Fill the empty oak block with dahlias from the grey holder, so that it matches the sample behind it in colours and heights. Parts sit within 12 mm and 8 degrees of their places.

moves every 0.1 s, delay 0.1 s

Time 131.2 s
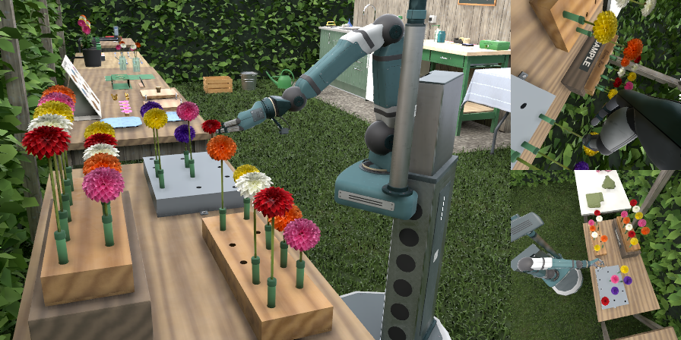C520 R474600611414538534461495408010t515529624i515565625m506544574e600529642

R460505541501510501500
R460506540500509501500
R463507535500508500500
R468508528500506500500
R475507520500504500500
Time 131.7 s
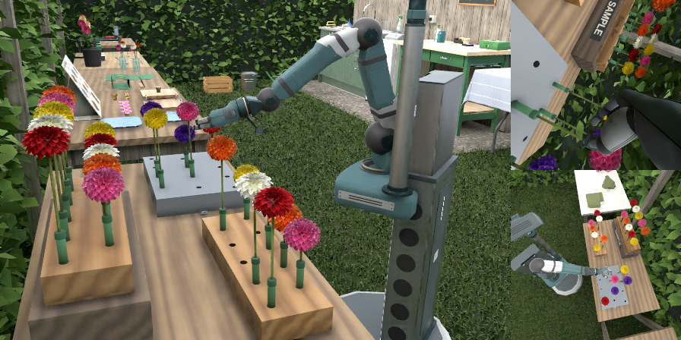C520 R453603633422538549445495417010t515529624i515565625m506544574e583532641

R483506514500503501500
R490504508
hold
hold
hold
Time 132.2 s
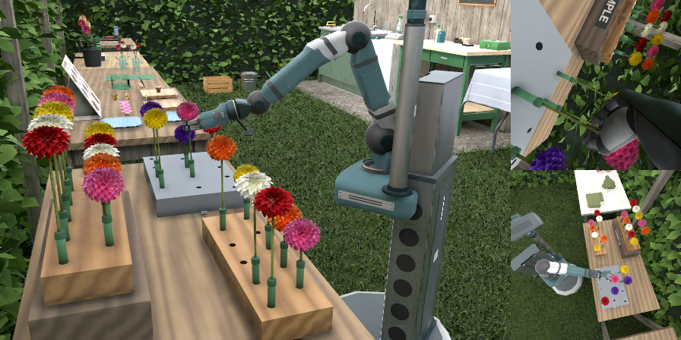C520 R447605638423537552442494419010t515529624i515565625m506544574e575534641

R500500501
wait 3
R500500499t500502500i500499500
Rt500504499i500497499m500500498
Rt500504500i500497500m500500501
Rt500504501i500497501m500500501
Rt500502501i500498501m500500501
Rt500504500i500496500
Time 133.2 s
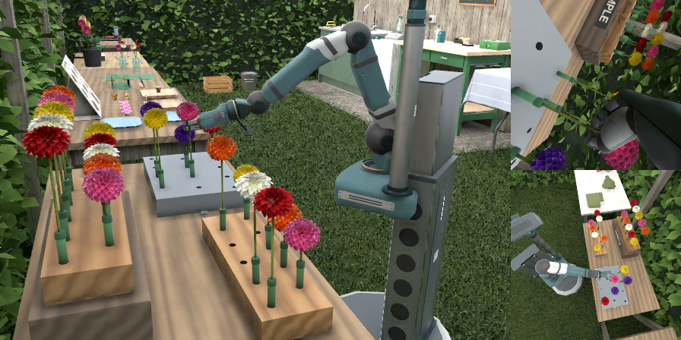C520 R447605638423537552442494419005t515532624i515562625m506543574e575534641

Rt500505500i501494500
Rt500505500
Rt500505500i501495500
Rt500505500i501494500
Rt500502499i500497499
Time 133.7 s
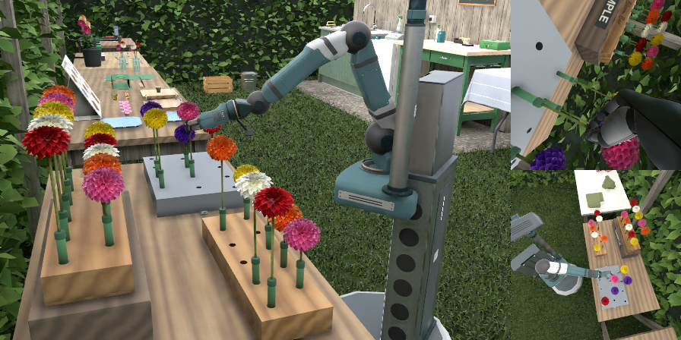C520 R447605638423537552442494419000t515538625i516556626m506544574e575534641

Rt500504498i500495498m500500498
Rm500500497
Rt500507498i501494498m500500497
Ri501494499m500500497
hold
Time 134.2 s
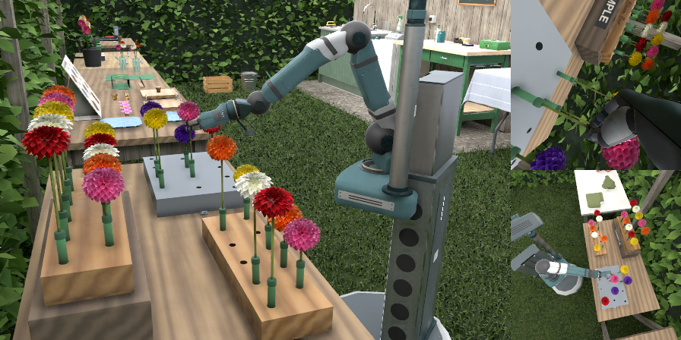C520 R447605638423537552442494419000t515539624i516555626m506544572e575534641

Rm500500497
hold
R500499500
R500495499
R501490499
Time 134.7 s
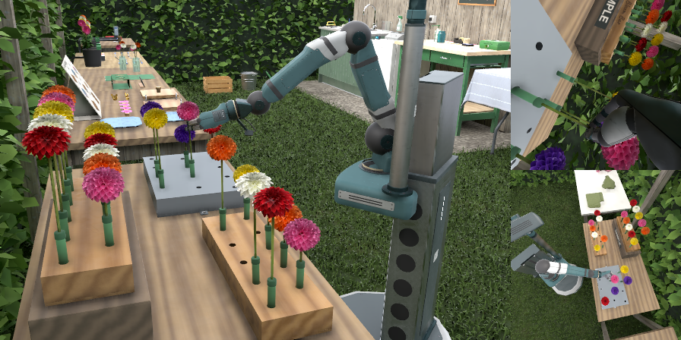C520 R447605638423537552442494419000t515539624i516555626m506544568e575534641

R504482498
R505474497500499499500
R504469498
R502468498
R502469492500498500500
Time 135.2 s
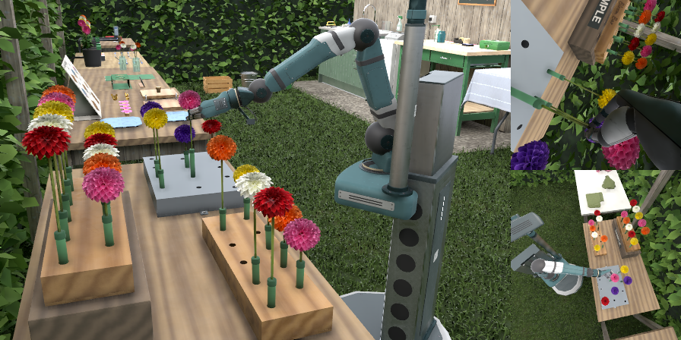C520 R448594637423538551443495418000t515539624i516555626m506544568e582532642

R504472483500497500500
R507473472500495501500
R509475463500493501500
R510478455500491500500
R510484451500490500500
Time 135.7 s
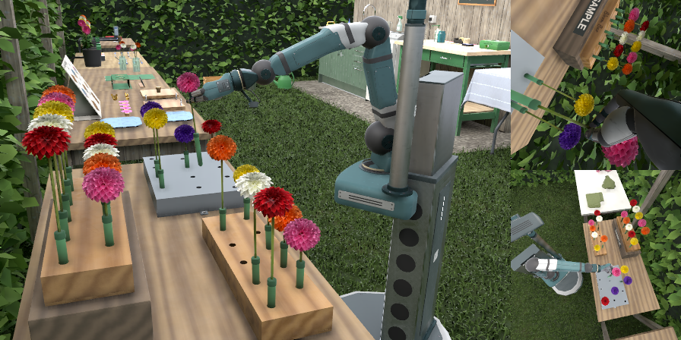C520 R450580628420537547448495415000t515539624i516555626m506544568e589530641

R510490449500490500500t502505499
R510494448500490500500
R510497447500490500500
R510498446500490500500
R510499446499490500500
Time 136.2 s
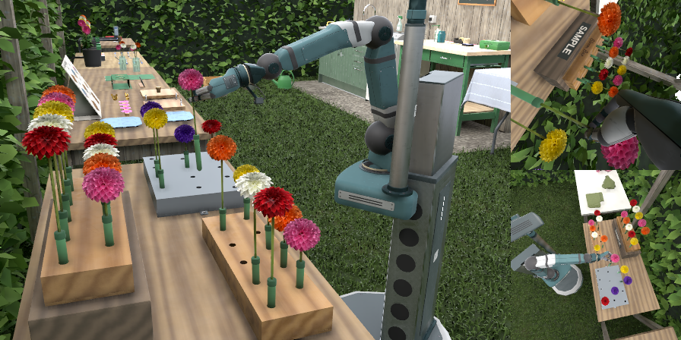C520 R455574598412537530466495406000t516539625i516554626m506544568e591530639

R509499446499490500500
R508499446500491500500
R507498447500491500500
R507498446500491500500
R506497446500491500500
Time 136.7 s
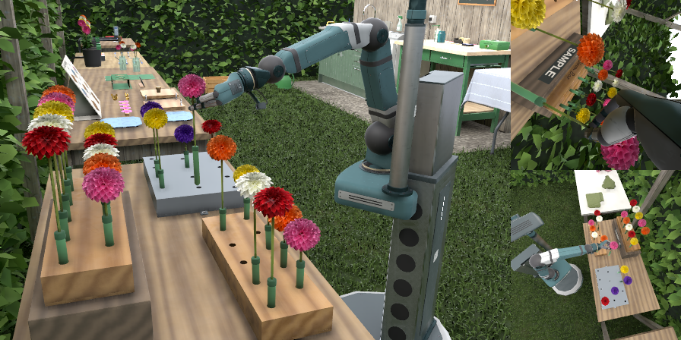C520 R459573569408538515482495402000t516539625i516554626m506544568e586532633

R507498446499492500500
R509499447499492501500t499506499i501494498
R513502448500492501500
R518505451500492500500
R525510458500492500500
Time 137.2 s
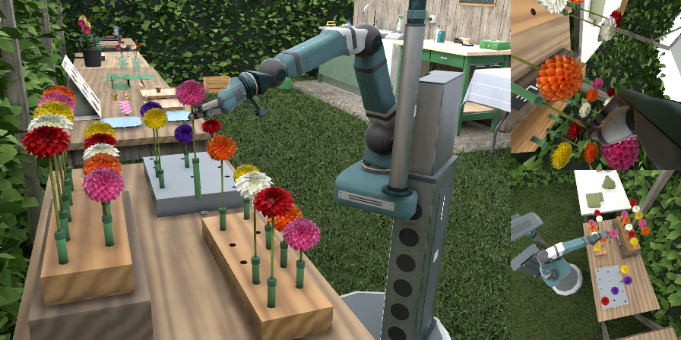C520 R462573541407537501497495400000t515539625i516554626m506544568e579535623

R531515465500492500500
R535520472499493500500
R537523478499493500500
R534523485500494500500
R527520491500495500500
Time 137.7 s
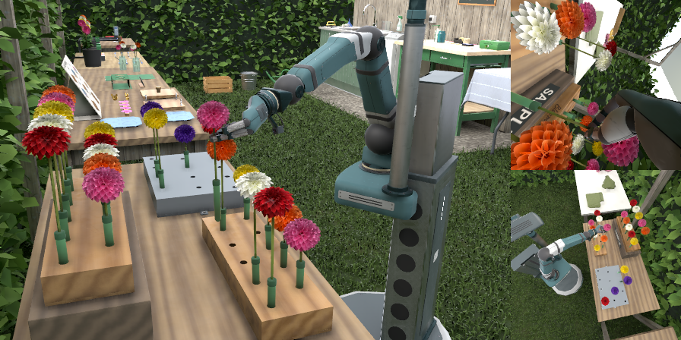C520 R478582522408537488511494401000t515539625i516554626m506544568e581536619

R516516495
R508511497t502506498
hold
hold
R501500500
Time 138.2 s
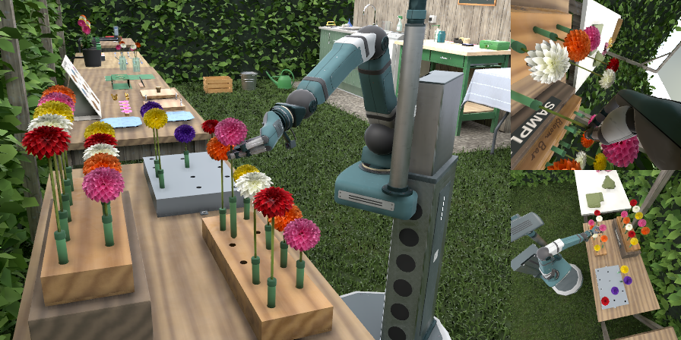C520 R486589520409537483515494401000t516539625i516554626m506544568e582536619

hold
hold
hold
hold
hold
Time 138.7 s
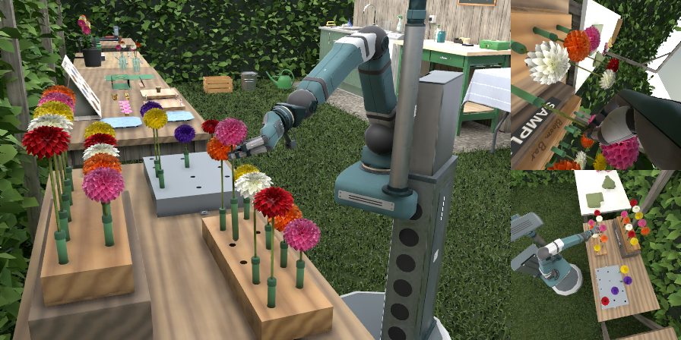C520 R486589519409537483516494401000t516539625i516554626m506544568e582536619

hold
R497502500
R495504499
R494505498
R495505498
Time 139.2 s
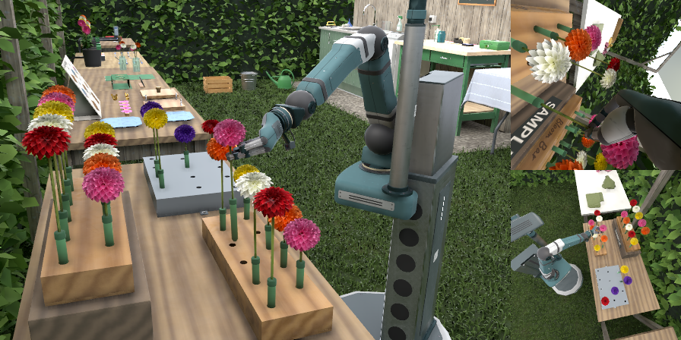C520 R486590519409537484515494401000t516539625i516554626m506544568e582536618

R497507500500500500500
R499509501
R500507500
hold
hold
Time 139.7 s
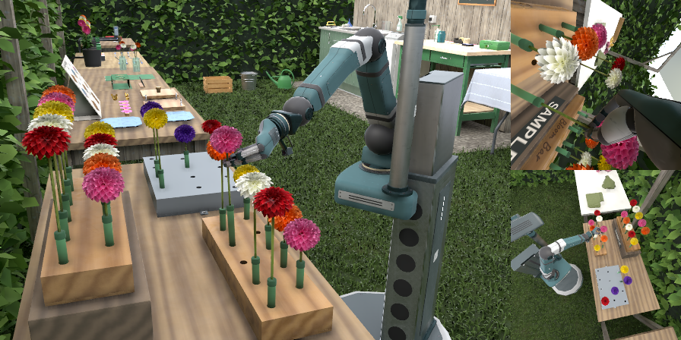C520 R484594519409537484515494401000t516539625i516554626m506544568e580537616

hold
hold
R501508500
R502517501
R505522501
R507521502500499500500
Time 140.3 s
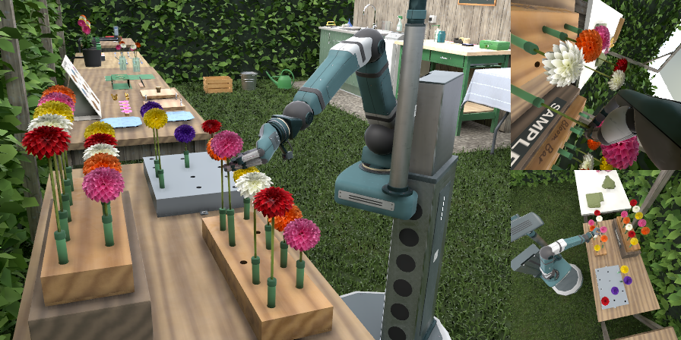C520 R484598519409537484515494401000t516539625i516554626m506544568e579538615

R506516502
R503511501
Rt500506498
R501501500
hold
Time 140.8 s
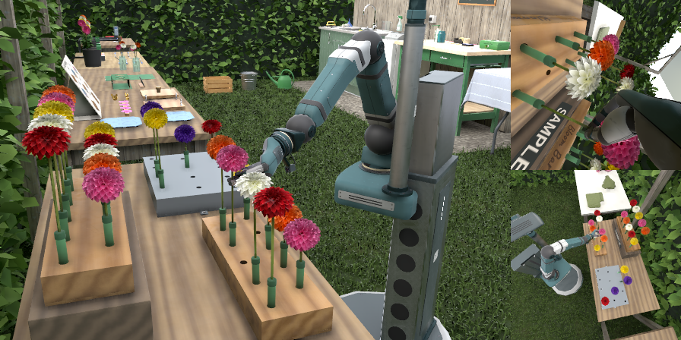C520 R486605519409537483516494401000t516539625i516554626m506544568e578539614

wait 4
R499500501
hold
hold
hold
R500501500t500503499i500497499
Rt501500500i500499500
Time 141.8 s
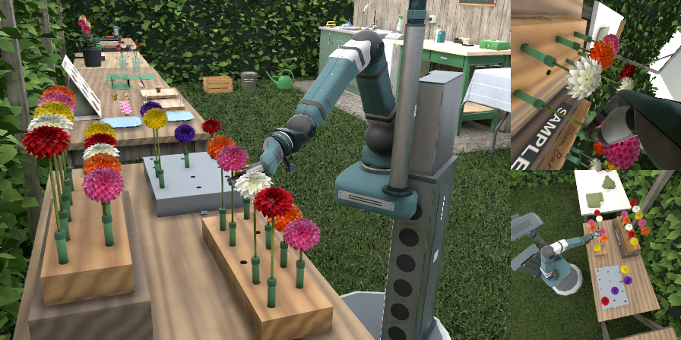C520 R486605519409537483516494401000t515539625i516554626m506544568e578539614

Rt500498500i500502500
R500500500t500496500i500504500
Rt500491499i498512500m500500502
Rt500493499i499508499
Ri499504499m500500502
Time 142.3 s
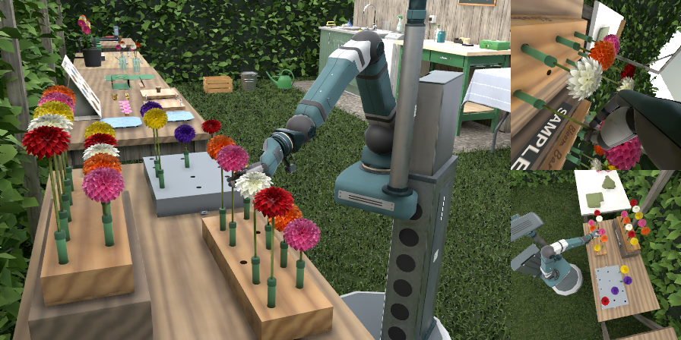C520 R486606519409537483516494401004t515533625i515562626m506544569e578539614

Rt500499500m500500502
R503499501t500498500i500502500m500500502
R508497502500499500500m500500502
R514495506m500500502
R518494513500499500500m500500502
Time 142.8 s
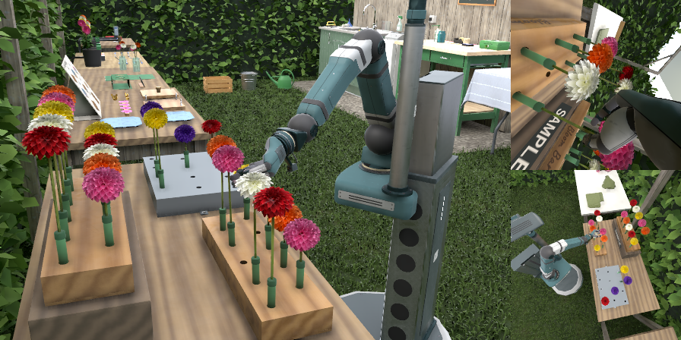C520 R488605520409537483516494401009t515529624i515564625m507544572e579538614

R518492525500500500500t501494500i500506500
R517492538500502500500
R514492548500504500500t500495500
R509494552500505500500
R505496553501507499500
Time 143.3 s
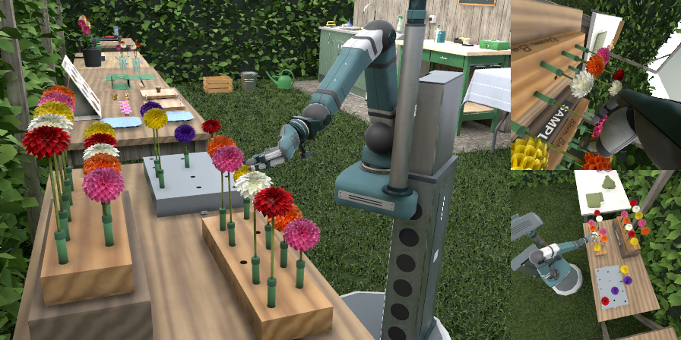C520 R498601538408537485513494401019t515523624i515570625m507544574e589532627

R499498554501508498500
R494499555501509499500
R490501555501510499500
R487503554501511498500
R484505553501512498500
